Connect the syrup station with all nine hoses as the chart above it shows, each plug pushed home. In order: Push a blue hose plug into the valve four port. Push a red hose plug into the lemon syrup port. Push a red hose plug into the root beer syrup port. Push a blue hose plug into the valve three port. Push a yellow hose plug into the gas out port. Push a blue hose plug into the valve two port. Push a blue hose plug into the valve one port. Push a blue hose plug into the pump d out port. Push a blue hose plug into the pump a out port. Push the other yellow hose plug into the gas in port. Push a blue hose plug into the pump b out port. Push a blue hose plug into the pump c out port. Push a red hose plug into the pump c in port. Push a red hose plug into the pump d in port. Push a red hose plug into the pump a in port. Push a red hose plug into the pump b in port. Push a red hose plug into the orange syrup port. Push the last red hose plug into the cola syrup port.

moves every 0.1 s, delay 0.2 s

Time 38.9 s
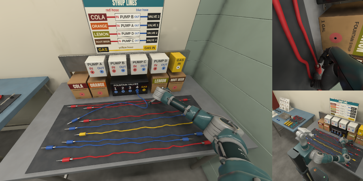C541 R565639384571570503489507599016t517525607i517569608m506544574r490540566l478539560e586594295 E494541

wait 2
Rt501504500i501495500
Rt501505500
Ri500495500
Ri501495500
Rt500502500i501495500
Ri501495500
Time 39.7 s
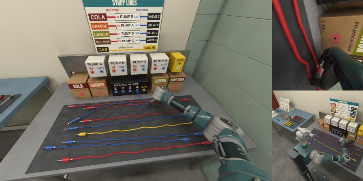C541 R565639384571570503489507599010t518529607i518564608m506544574r490540566l478539560e586594295 E494541

Rt499503500i500495500
Rt500501498i500497498
Rt501511494i502489493m500500498r500500498l501500498
Rt502519489i504482488m500500497r500500497
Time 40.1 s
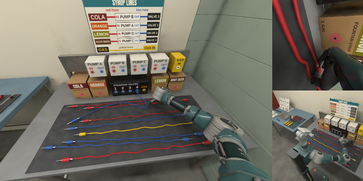C541 R565639384571570503489507599006t517531607i518560609m506544574r490540566l478539560e586594295 E494541

R500497499t502516492i503485491m500500497l501500497
R499489499t501511495i502489494m500500497r500500497l501500497
R500479493t500509495i501490494m500500497r500500497
R501471480t500508496m500500497r500500497l501500498
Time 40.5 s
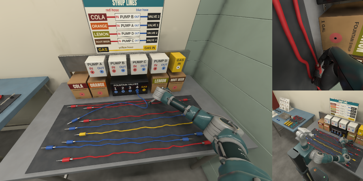C541 R566638384571570503489507599005t518532606i519560608m506544571r490540563l479539557e586593295 E494541

R502469469500498500500i502490494m500500497r500500497l500500498
R500470466500492500500t501510495i503488493m500500497l500500498
R498474471500487500500t501513493i503486491m500500497r500501497l500500498
R496480481500484501500t501515491i503484489m500500497l500501498
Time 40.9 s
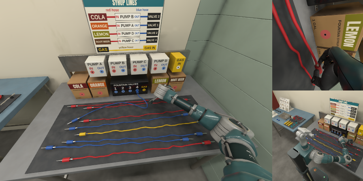C541 R566626376571570505486506599005t518532606i518560608m506544567r490540560l479539554e595589289 E494541

R495486490500482501500t501517490i502482487m500500497
R494489495500481501500t502519489i502480486m500501498r499501498l500501499
R493491496500481501500t502520488i503479485l500501499
R493493497500481501500m500501499r500501499
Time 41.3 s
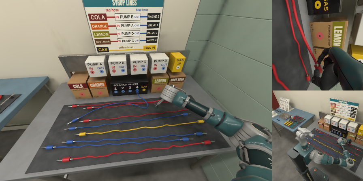C541 R564619369567571522463506593004t518533606i519560608m507544564r490541558l479540552e605584282 E494541

R494495497501481501500r500502499l500501499
R495496498501482501500
R495497498500482500500e513485487
R494499498500481500500
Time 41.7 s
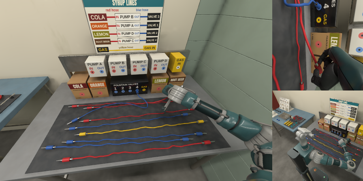C541 R561616369556572542436505577005t519533606i519560608m506545562r490543556l478542551e611580276 E494541

R494500499500481501500
R494501499500481502500
R495500500500481501500
R495499500501481501500
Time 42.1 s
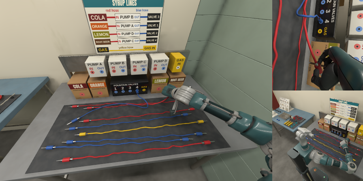C541 R558615370544572553420504560004t519533606i519560608m506545562r490543556l478542551e615575271 E494541

R494498501501481501500
R495498501500481501500
R495498502500481501500
R495497504500482501500
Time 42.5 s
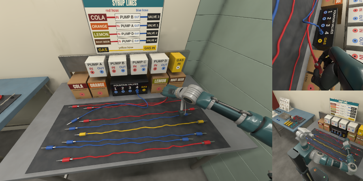C541 R555615371524572565405503532004t519533606i519560608m506545562r490543556l478542551e617571269 E494541

R494497505500482501500t500519489
R493497507501481501500t500516490i504481487
R493497512501482500500t499512493i503485490m500500499r500501499l500501499
R493499521500484500500t498507496i502489493
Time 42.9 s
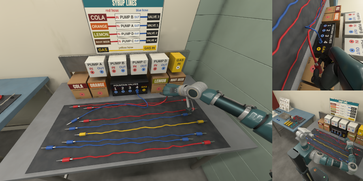C541 R552614373505572569400501507004t519533606i518560608m506545562r490543556l478542551e616571271 E494541

R492500526500488501500i502489494
R494501525
R497501518
R498501508
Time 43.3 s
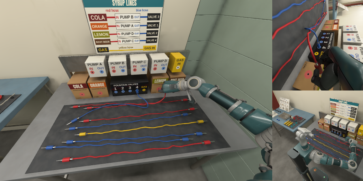C541 R549613383492572569401499490005t519533606i518560608m507545562r490544555l478543550e609576280 E494541

R499501501500499499500
hold
hold
R499513500497498499500e496501505
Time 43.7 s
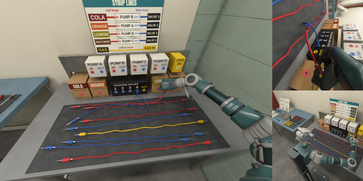C541 R549614386492572569401500489005t518533606i518560608m507545562r490544555l478543550e607577283 E494541

R500527501494496499500e491505510
R500534502492495499500
R500531503492495499500
R499523507493496499500
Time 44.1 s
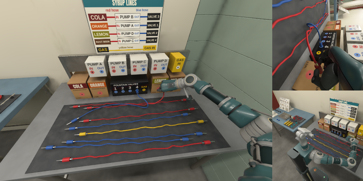C541 R549621386490576564401500485005t518533606i518560608m507545562r490544555l478543550e604579286 E494541

R498515510496497499500
R498507507
hold
hold
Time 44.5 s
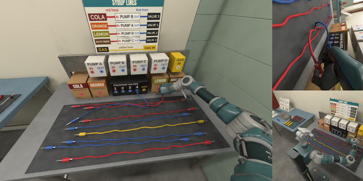C541 R549630389488581557402500480005t518533606i518560608m507545562r490544555l478543550e598581291 E494541

hold
hold
hold
hold
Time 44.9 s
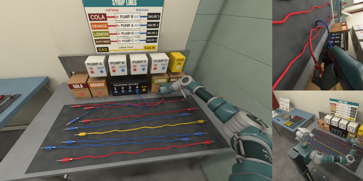C541 R549630389488581558402500480005t518533606i518560608m507545562r490544555l478543550e598581291 E494541

Rt499506497i502489493m500500501r500499501l501499501
hold
hold
hold
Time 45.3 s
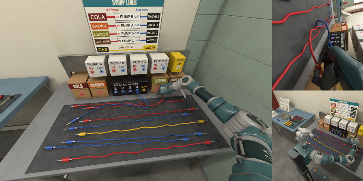C541 R549630389488581558402500480005t518533606i518560608m506545562r490543556l478542551e598581291 E494541

hold
hold
hold
hold
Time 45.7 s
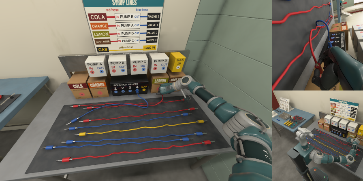C541 R549630389488581558402500480005t518533606i518560608m506545562r490543556l478542551e598581291 E494541

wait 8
R499500500
R499500501
R498501502
R498501503
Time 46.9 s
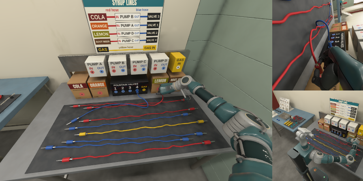C541 R549630390488581557402500480005t518533606i518560607m506545562r490543556l478542551e597581292 E494541

R497501503
R497501503
R497502502
R498501503
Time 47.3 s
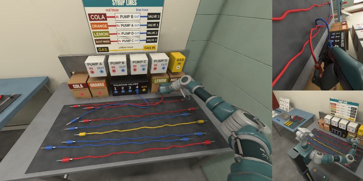C541 R548630391488581557402500480004t518533606i518560607m506545562r490543556l478542551e595582293 E494541

R499500503
R499499504t500507497i503488492
R499499504t499506498i502489493
R499499504
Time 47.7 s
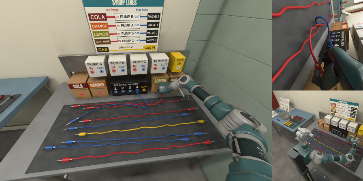C541 R548631393488581558402500480005t518533606i518560607m506545562r490543556l478542551e594582295 E494541

R499500504t499507497i501488493
R499500499t500510495i503486491
Rt500513494i503484489
Ri504484489
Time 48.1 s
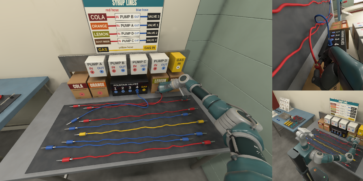C541 R548631394488581557402500480005t518533606i518560607m506545562r490543556l478542551e593582296 E494541

hold
hold
hold
Rt500514493
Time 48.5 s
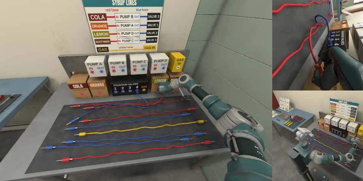C541 R548631394488581558402500480005t518533606i518560607m506545562r490543556l478542551e593582295 E494541

Rt501517491i504481487
R499500502501500500500t501519489i505480485
R497500507507500501500t501520488i505479484
R496500513513500503500
R497500517514500503500
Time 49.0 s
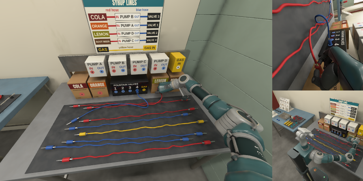C541 R547631395488579560402500480005t519533606i518560607m506545562r490543556l478542551e593583295 E494541

R497499518513501502500
R498499516509501501500t500519490i504480488
Rt500518492i504480489
Rt500518490i503483492
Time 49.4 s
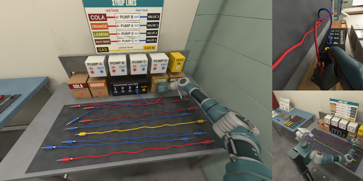C541 R546632400485569571402500480000t520536603i519556604m506545562r490543556l478542551e591587295 E494541

hold
R500493505
R501493501
R502493498
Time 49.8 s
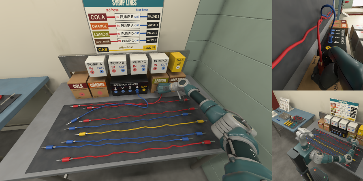C541 R546632400485567572402500480000t523539604i520552603m506545560r490543556l478542551e591588294 E494541

R502493497t498520486i503483490
hold
Rt498521485i504482488
R501493500501500501500t498521484i504481486
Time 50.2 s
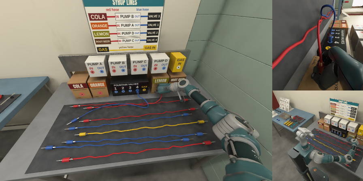C541 R546632399485567573402500480000t523540605i520551605m506546561r490543556l478542551e593588292 E494541

hold
hold
R499500498500500500500t499522483i505480484
hold
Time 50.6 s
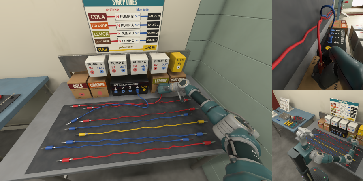C541 R546632399485567573402500480000t523541606i520550606m506546561r490543556l478542551e592588292 E494541

R500499498
Rt498519486i504484487
R499500499t498519487i504484488m500499502
Rl500500501
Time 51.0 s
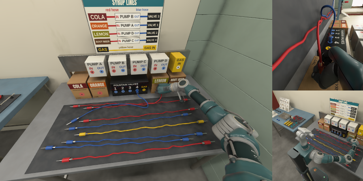C541 R546632399485567572402500480000t523541606i520550607m506546561r490543556l478542551e592588293 E494541

Rt498518486m500499503r500500501
Rt498516488i503487489
Rt499515488
Rt499511490i503491491r500499501l501499501
Rt497499497i500504497m500498507r500498503l500500503
Rt495485501i498518501m500499508r500498507l500499504
Rt495483500i497522502m500499509r500498507l500499503
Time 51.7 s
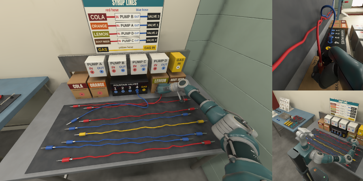C541 R546632400485567573402500480000t523541606i519550607m506545561r490542558l478541552e592588293 E494541

Rt494482500i497519502m500500508r500500504l501498505
Rt496490499i499508500m500500505r500500502l501498503
Rt498497500i500501500m500500506r500500502l501499503
Rt500502500i500498500m500501507
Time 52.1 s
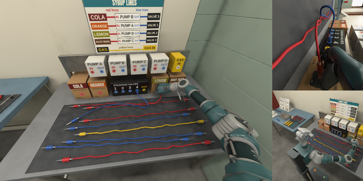C541 R546632400485567573402500480020t518523606i517572608m506544569r490540564l479539557e592588294 E494541

Ri500498500m500501507
Ri500498500m500501508
Rt500502500m500501507
hold
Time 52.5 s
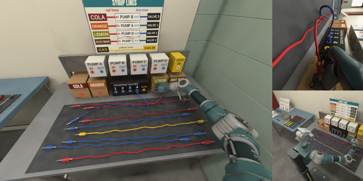C541 R546631400485567573402500480020t517523606i517571608m506544574r490540566l479539559e592588294 E494541

Ri500499500
Rm500499501
R502500496500501500500
R504495492499502500500m501498500
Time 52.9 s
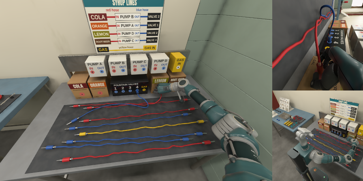C541 R546632400485567573402500480018t517525606i517570608m506544580r490540566l479539559e592588294 E494541

R505494489499503500500m501498499
R503495488499503500500m500498498
R501497489498502500500m500500496
R500497489498502500500i500499500m499501496
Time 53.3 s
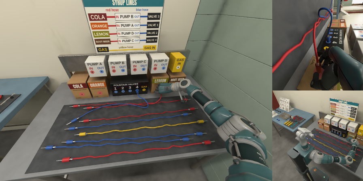C541 R548629396488568572401499484016t517525606i517570608m507542579r490540566l479539559e596587290 E494541

R500497489498503500500m500501496
R501497488
R500498491499502500500m500500499
hold
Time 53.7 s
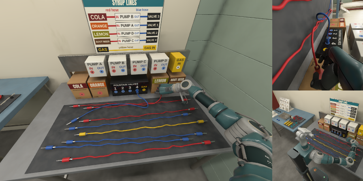C541 R548628392490570571401499487016t517525606i517569608m506543574r490540566l479539559e601585286 E494541

hold
hold
hold
R500500499
hold
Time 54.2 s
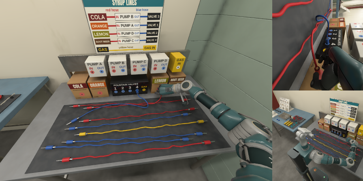C541 R549628391491570571401499488016t517525606i517569608m506543574r490540566l479539559e601585286 E494541

R500500500
hold
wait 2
R498503499500499499500
R496506500
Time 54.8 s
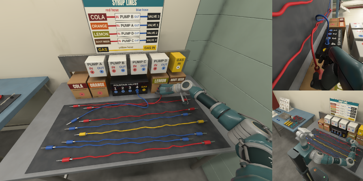C541 R549628391491570571401499488016t517525606i517569608m506543574r490540566l479539559e601585286 E494541

R496505500
hold
hold
Rt500503500i500497500
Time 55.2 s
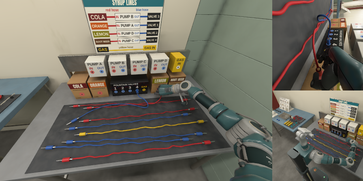C541 R548630392491570570401500487016t517525606i517569608m506543574r490540566l479539559e600586287 E494541

Rt501505500i501495500
Ri501495500
Ri501495500
Rt500502500i500495500
Ri500495500
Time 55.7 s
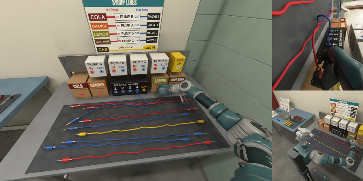C541 R548630392491570570401500487009t518529606i518564608m506543574r490540566l479539559e600586286 E494541

Rt500502500i501495500
Rt500503500i501495500
Rt500504500i501495500
Rt500504500i500495500
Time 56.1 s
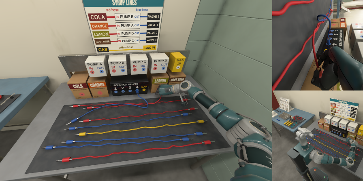C541 R548630392491570570401500487004t518532606i519558608m506543574r490540566l479539559e600586286 E494541

Rt500504500i500500499
Rt500503500
Rt501507496i502491495m500500499r500500499l500501499
Rt502515490i504482489m500500497r500500497l500500498
Rt503521485i505476483l500500497
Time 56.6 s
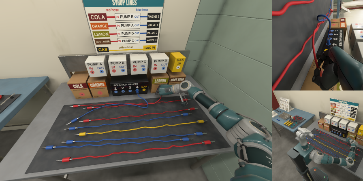C541 R548630392491570570401500487000t518536606i519557608m506543574r490540566l479539559e600586286 E494541

Rt503522484m500500497r500500497l501500497
R500500499t503519488i505480486m500500497r500500497
Rm500500497l501501498
Rm500500497r500500497l500500498
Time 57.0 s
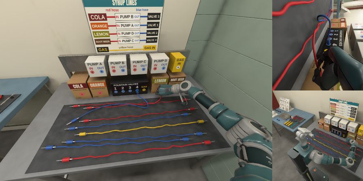C541 R548630391491570570401500487000t517536607i519555608m506543570r491540562l479539556e600586286 E494541

R500500501t503521486i505479484m500500497l500500498
R498499505t504523484i506477482m500500497r499500497l500500498
R497499511t504524483i506476481m500500497r499501497l500501498
R497499516m500500497
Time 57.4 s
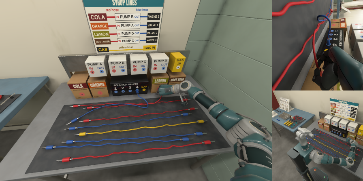C541 R548630392491571570401500487000t517536607i519555609m506543566r491540559l479540553e600586287 E494541

R497497517t503522485i505478483m500501498l500501499
R498497512
R498496508t503521488i505478486m500501499r500501499l500501499
hold
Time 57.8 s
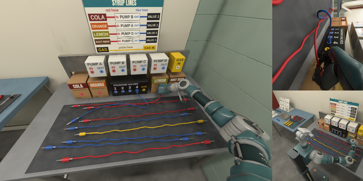C541 R547631396491571570401500487000t518537603i520553606m506544563r490541557l478541552e596587291 E494541

hold
R499496504r500502499
R500497501
R500497498
R500498497500500500500e504495498
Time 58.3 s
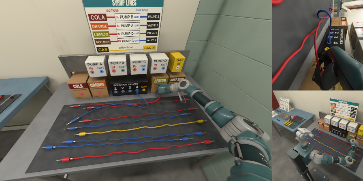C541 R547631395491570570401500487000t518537604i519553607m506545563r490543556l478542551e597587289 E494541

R500498497
Rt503522485i505478483
R499499499
Rt502520488i504481486
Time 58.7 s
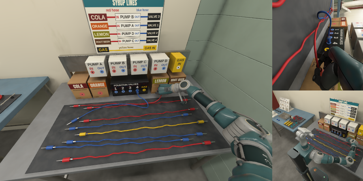C541 R548630394491571570401500487000t518537605i519553608m506545563r490543556l478542551e598586288 E494541

Rt502517490i504483488m500501499r500501499l500501499
Rt501511494i502490492m500500502r500500501l500500501
Rt500499500i499504498m500498507r500497504l501498505
Rt499492499i498515499m500496509r500498506l501498505
Rt500489502i498516500m500499509r500498508l501498507
Rt499488503i498513501
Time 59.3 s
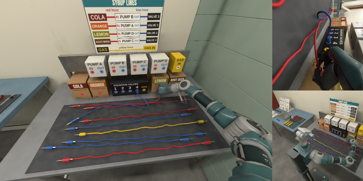C541 R548630394491571570401500487004t517533605i518562607m506542570r490541560l479540555e598586289 E494541

Rt500494501i500505500m500502503r500499504l500499504
Ri500501500r500500502
R499499497i500499500
R500493492
